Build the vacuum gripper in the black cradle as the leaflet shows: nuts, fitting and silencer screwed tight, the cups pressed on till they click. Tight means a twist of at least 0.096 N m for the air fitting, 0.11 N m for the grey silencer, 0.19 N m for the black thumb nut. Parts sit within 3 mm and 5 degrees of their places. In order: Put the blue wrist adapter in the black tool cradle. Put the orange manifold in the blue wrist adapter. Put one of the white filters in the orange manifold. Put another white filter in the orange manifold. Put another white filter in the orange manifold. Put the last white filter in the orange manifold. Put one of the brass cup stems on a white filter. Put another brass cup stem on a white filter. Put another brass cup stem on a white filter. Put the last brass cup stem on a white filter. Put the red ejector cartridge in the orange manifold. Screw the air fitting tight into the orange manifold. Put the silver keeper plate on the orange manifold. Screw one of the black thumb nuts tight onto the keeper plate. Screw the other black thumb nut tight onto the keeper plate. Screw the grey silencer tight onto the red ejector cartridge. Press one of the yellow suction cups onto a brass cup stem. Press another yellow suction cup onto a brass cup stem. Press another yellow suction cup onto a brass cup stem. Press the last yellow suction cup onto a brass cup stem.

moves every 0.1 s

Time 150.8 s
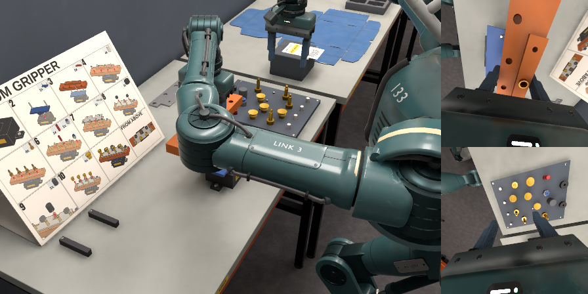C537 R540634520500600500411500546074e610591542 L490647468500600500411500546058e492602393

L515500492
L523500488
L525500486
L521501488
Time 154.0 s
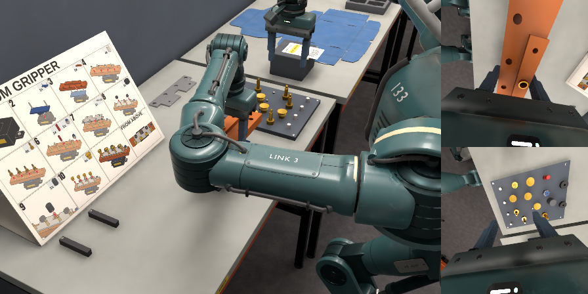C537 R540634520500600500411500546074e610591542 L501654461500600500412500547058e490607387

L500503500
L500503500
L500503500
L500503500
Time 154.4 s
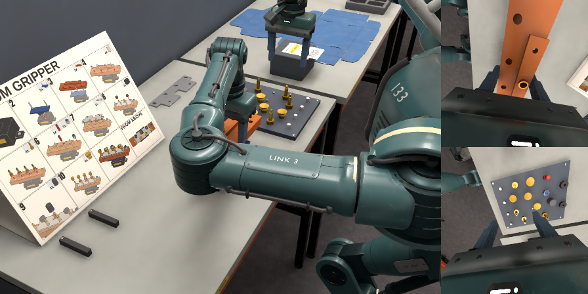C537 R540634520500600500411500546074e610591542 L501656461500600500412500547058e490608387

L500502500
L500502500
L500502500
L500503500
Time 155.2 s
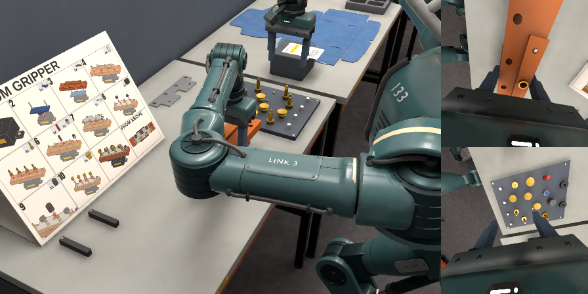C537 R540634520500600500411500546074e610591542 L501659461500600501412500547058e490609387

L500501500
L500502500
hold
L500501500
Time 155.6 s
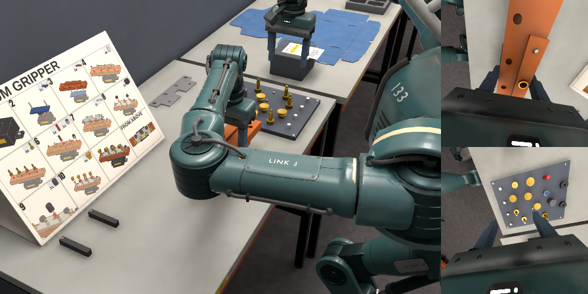C537 R540634520500600500411500546074e610591542 L501660461500600501412500547058e490610387

hold
L500501500
L500501500
L500501500
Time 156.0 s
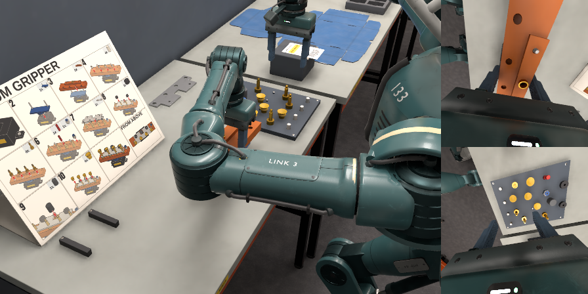C537 R540634520500600500411500546074e610591542 L501661461500600501412500547058e490610387

L500501500
L500501500
L500501500
L500502500
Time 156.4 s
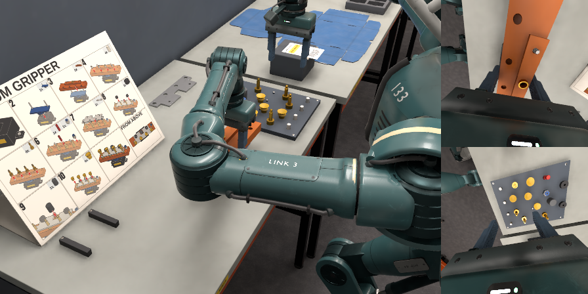C537 R540634520500600500411500546074e610591542 L501661461500600501412500547058e490610387

hold
L500501500
hold
L500501500
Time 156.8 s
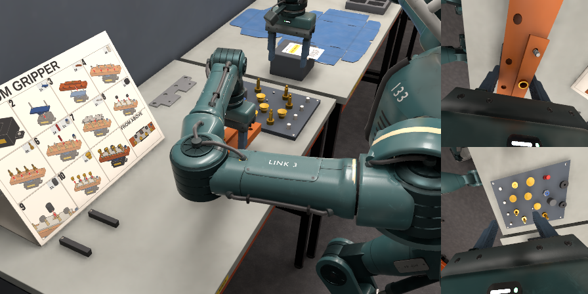C537 R540634520500600500411500546074e610591542 L502662461501600501412500547058e490611387

L500502500
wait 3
L499502499
L499502500
L500502501
L501502500
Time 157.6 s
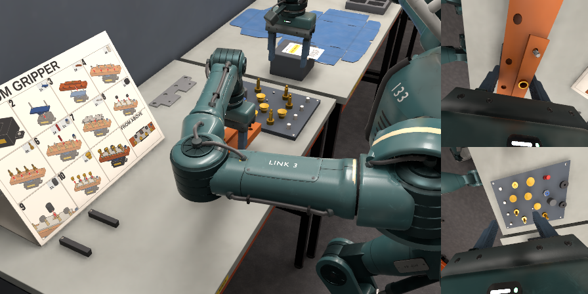C537 R540634520500600500411500546074e610591542 L502662461501600501412500547058e490611387

L501502499
L500502499
hold
L500502498
L499502498
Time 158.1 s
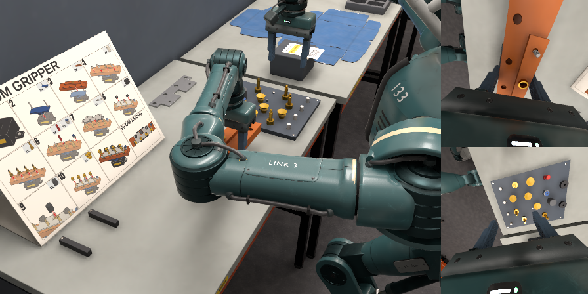C537 R540634520500600500411500546074e610591542 L502662461501600502411500546058e490611386

L498502499
hold
L498503500
hold
L498502501
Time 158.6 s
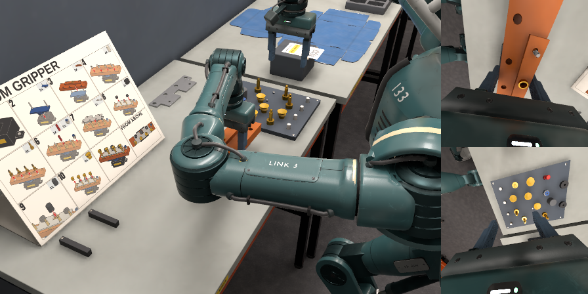C537 R540634520500600500411500546074e610591542 L502662461501600501412501547058e490611387

L499502502
hold
hold
L501502502
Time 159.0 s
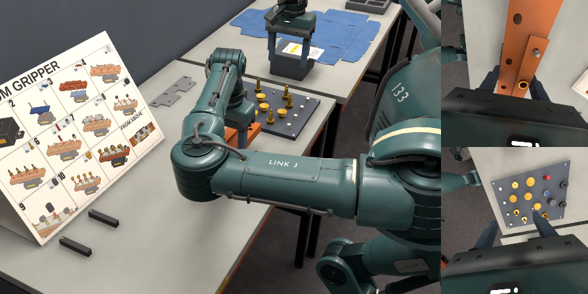C537 R540634520500600500411500546074e610591542 L502662461501600500412501547058e490611387

hold
L501502501
L501502499
L502502498
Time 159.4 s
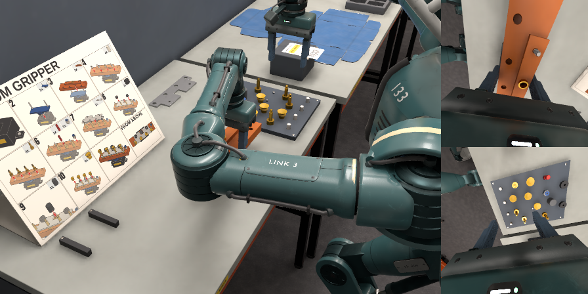C537 R540634520500600500411500546074e610591542 L502662462500600501411500546058e490611387

L501502497
L501502497499500500500
L499502496
hold
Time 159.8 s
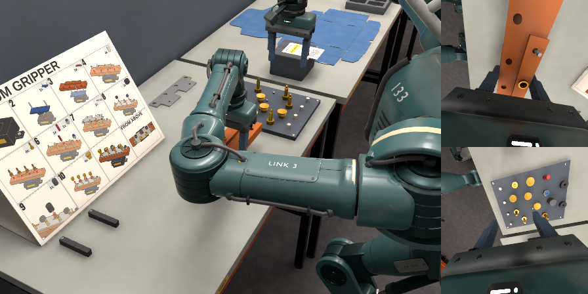C537 R540634520500600500411500546074e610591542 L502662461501600502411500546058e490611386

L498502496
L498502497
L497502497
L496502498
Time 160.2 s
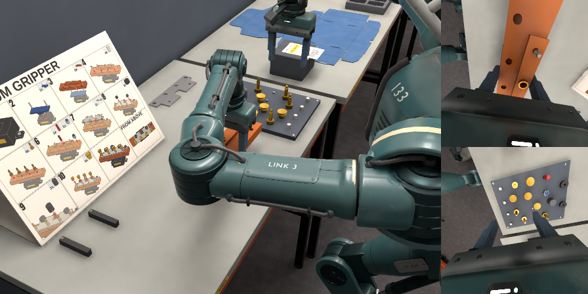C537 R540634520500600500411500546074e610591542 L502662461502600502411500546058e490611386

L495502498
L495503498
L494503498
L495503499
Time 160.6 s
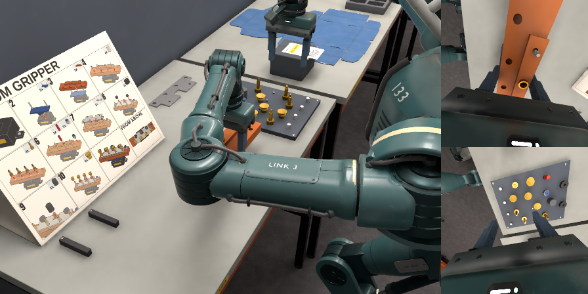C537 R540634520500600500411500546074e610591542 L501662461502600502412501547058e490611386

L497502499
L498502499
L499503499
L499502499498500502500
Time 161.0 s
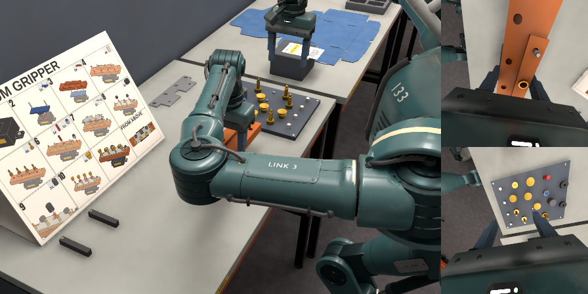C537 R540634520500600500411500546074e610591542 L501662461502600502412501547058e490611386

hold
L498502500
L497503501
L497502502
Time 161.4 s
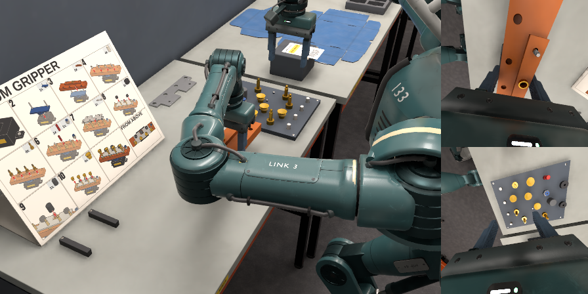C537 R540634520500600500411500546074e610591542 L501662461502600501412501547058e490611386

L497502503
L497502504
L497502504500501502500
L498502505
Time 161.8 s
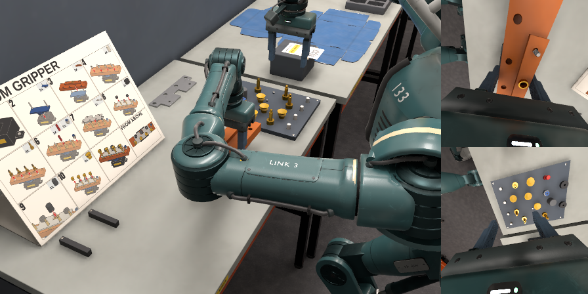C537 R540634520500600500411500546074e610591542 L501662461502600500411502546058e490611387

L499502504501500502500
L499502501500498502500
L499501499501496501500
L500501498500496501500
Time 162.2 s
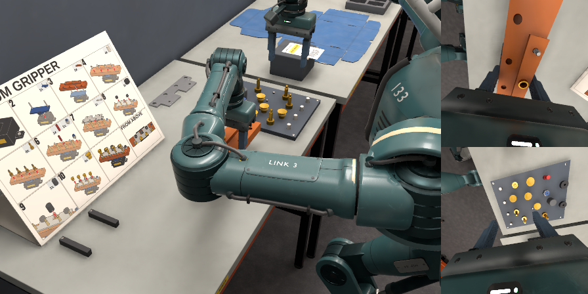C537 R540634520500600500411500546074e610591542 L502662462501600501410501544058e490611387

L500501498500498501500
L500502498499500501500
L500502498499501501500
hold
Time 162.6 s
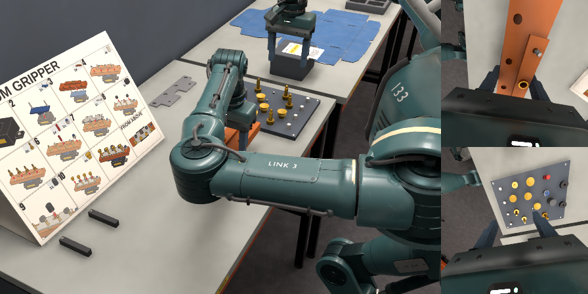C537 R540634520500600500411500546074e610591542 L502662461500600502410500544058e490611386

L501502499
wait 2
L502502499
L504502499
hold
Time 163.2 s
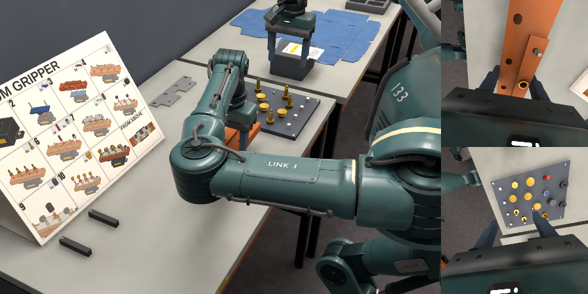C537 R540634520500600500411500546074e610591542 L502662461500600502410499544058e490611386

L504502499
L505503498
L506502497
hold
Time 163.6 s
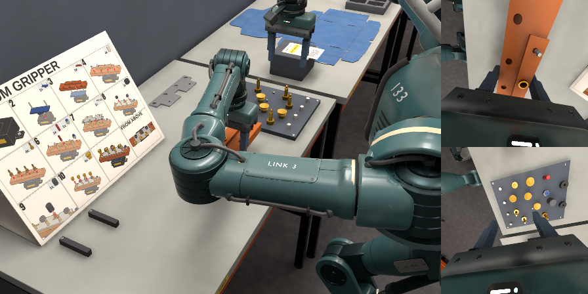C537 R540634520500600500411500546074e610591542 L502662461499600502410498544058e490611386

L506502497
L504503498499500499500
L503502499499501499500
L501501500499503499500
L500500501499504499500
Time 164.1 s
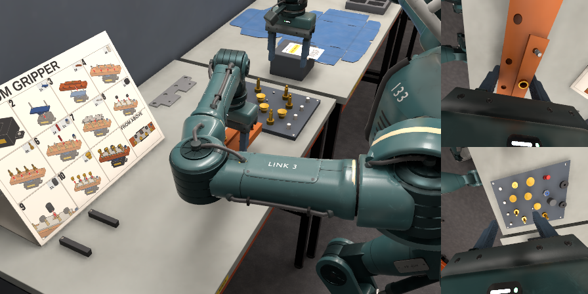C537 R540634520500600500411500546074e610591542 L502662461500600502412499547058e490611386

L499499502
L498500502
L499501501
L499501501
L499502501
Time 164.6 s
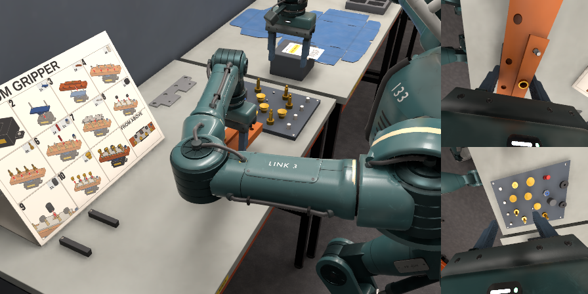C537 R540634520500600500411500546074e610591542 L502662461501600502412500548058e490611387

L499502500
hold
L499503500
hold
L499502500
L499502499
hold
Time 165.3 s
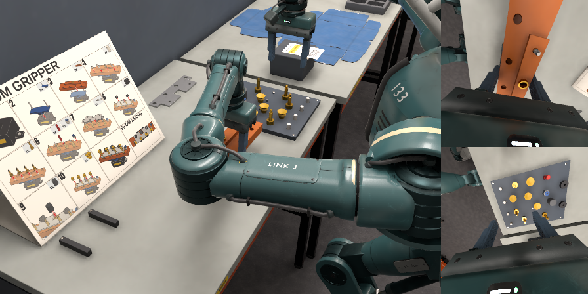C537 R540634520500600500411500546074e610591542 L502662461501600502412500548058e490612386

L498502498
L498502498499501501500
L498502497
L497503497499500501500
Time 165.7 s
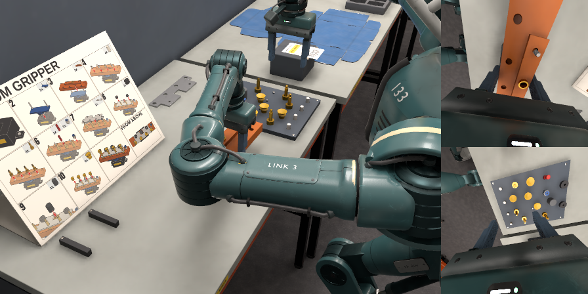C537 R540634520500600500411500546074e610591542 L502662461501600502413500549058e490612386

hold
L496502497
hold
L495503498
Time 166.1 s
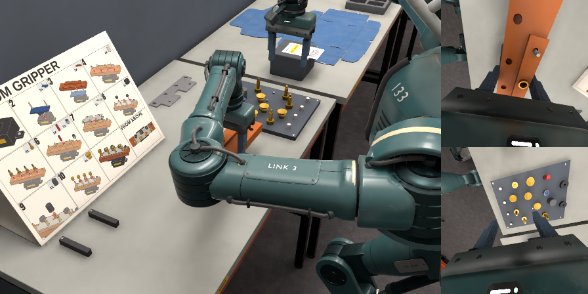C537 R540634520500600500411500546074e610591542 L502662461502600503413500548058e490612385

L496503498
L498503499
hold
L498502499498499502500
hold
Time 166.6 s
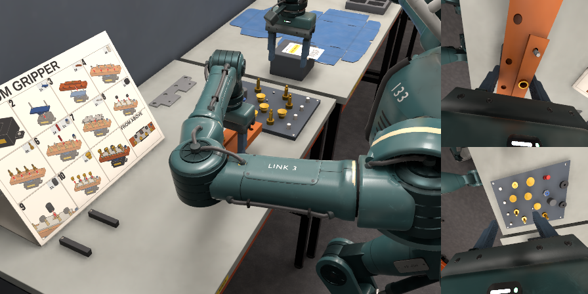C537 R540634520500600500411500546074e610591542 L502662461502600503412500548058e490612385

L498502499499499502500
L496502499
L495503500
L494502501
L493502501
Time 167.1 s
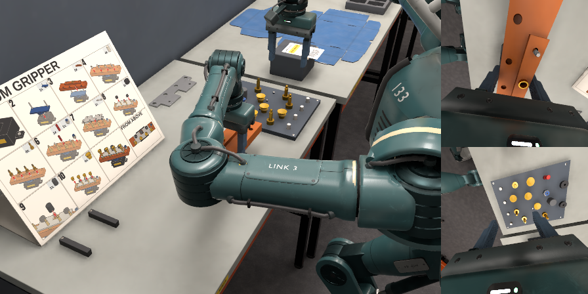C537 R540634520500600500411500546074e610591542 L501662461502600503412501548058e490612386

L492502502
L493502502
L496502501500499502500
L498501500500498502500
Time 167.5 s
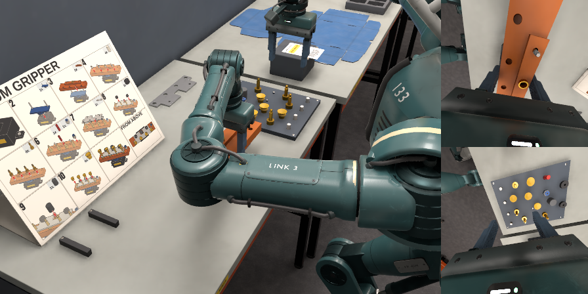C537 R540634520500600500411500546074e610591542 L501662461503600502412501547058e490612386

L500500499500497502500
L501499498
L502500498
L502501498499499500500
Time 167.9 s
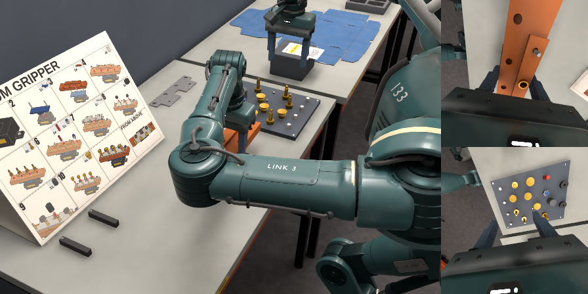C537 R540634520500600500411500546074e610591542 L502662461501600503411500545058e490612385

hold
L501502499
L500502500
L501503500
